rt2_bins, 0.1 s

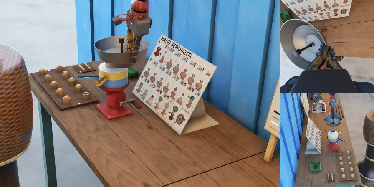R 567 -105 311, 0 26 -97, -1 -97 -26, 4. Camera -122 -1538 956, 40 80 -45, 90 -44 1

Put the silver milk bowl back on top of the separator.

0 131 144 128 128 128 133 255
